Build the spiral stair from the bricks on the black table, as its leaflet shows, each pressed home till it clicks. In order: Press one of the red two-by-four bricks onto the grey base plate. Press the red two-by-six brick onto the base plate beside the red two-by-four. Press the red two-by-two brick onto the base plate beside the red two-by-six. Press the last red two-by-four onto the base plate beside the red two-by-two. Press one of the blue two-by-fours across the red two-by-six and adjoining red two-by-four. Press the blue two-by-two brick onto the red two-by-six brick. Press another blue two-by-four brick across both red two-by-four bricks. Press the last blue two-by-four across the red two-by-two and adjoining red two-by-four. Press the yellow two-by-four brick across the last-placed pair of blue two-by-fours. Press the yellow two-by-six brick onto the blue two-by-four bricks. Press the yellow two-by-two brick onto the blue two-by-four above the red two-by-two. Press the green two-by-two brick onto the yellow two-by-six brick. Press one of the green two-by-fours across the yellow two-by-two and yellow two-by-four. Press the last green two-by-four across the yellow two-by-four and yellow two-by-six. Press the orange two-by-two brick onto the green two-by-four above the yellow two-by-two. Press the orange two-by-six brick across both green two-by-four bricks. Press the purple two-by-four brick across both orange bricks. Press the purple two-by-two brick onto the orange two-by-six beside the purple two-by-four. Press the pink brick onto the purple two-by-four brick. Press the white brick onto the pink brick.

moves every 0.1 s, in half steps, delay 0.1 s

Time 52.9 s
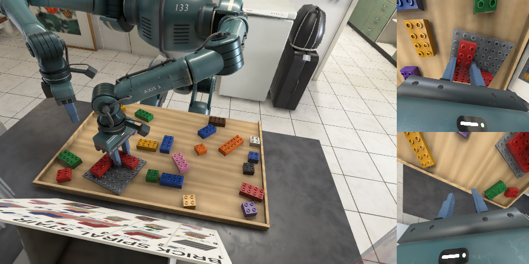C544 R414614384500600500549500413041e367545441 L454631359500600500457500410031e523555381

hold
L501520501
L500506500500500500510
L500502500
hold
hold
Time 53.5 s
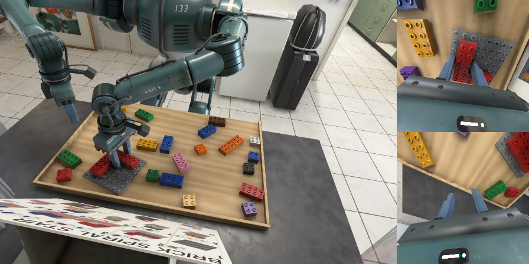C544 R414614384500600500549500413041e367545441 L454631359500600500457500410040e523555381

L501496501
L500476500
L501454496e504472501
L520450477e517470500
L538456456e530478498
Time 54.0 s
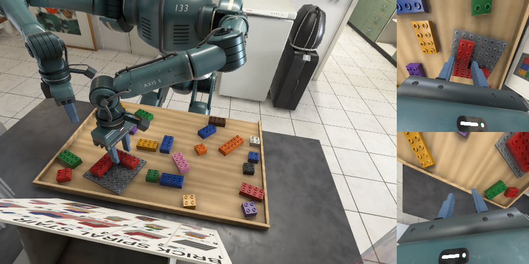C544 R414614384500600500549500413041e367545441 L455625358500600500457500410040e524552381

L553456440e534482497
L558452433
L556458435
L551472443
L538494456
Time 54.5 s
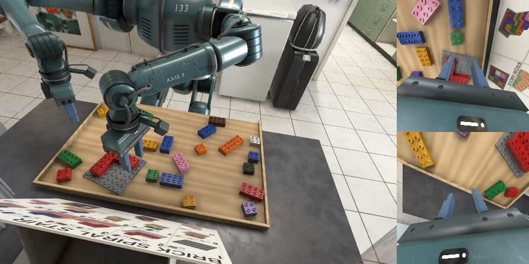C544 R414614384500600500549500413041e367545441 L469613341500600500457500410040e533547381

L528512469
L514514483
L504504493500498500500
L500500500
hold
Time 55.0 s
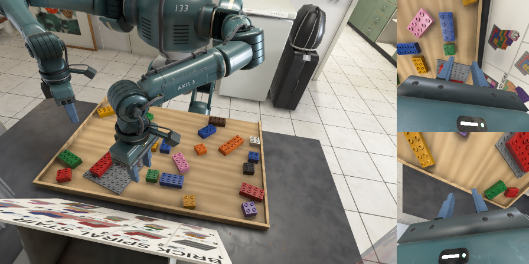C544 R414614384500600500549500413041e367545441 L474614335500600500458500409040e535549380

R504502496500500500497
R521504479500504500500
R541506456500508500500
R556508429500510500500
R559510406500512500500
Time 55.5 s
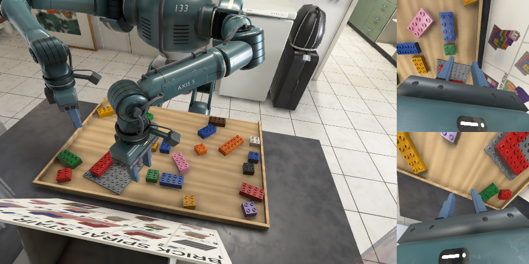C544 R420615377500600500545500411038e371545436 L474614336500600500458500409040e535549380

R536512392500516500500
R505512387499516501500
R478512397497514500500
R464514411497512500500
R463518435497508500500
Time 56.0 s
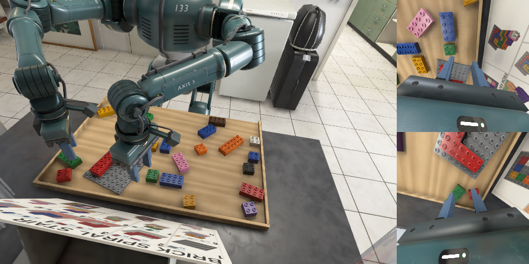C544 R423618349500600501533500406038e392552418 L474614336500600500458500409040e535549380

R471522455499506501500
R483520477
R493514493
R496506499
R499502499
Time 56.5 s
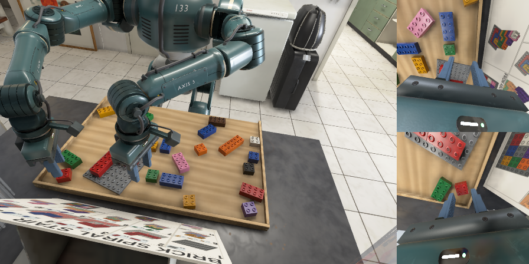C544 R418622342500600500529500404038e402558414 L474614336500600500458500409040e535549380

hold
hold
R499510501
R497520503499502499500
R497524503
R499520501
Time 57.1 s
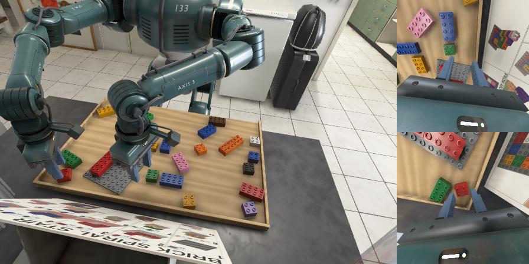C544 R418625342500600500528500404038e401559414 L474614336500600500458500409040e535549380

R500518500
R500516500
R500514500
R500512500
hold
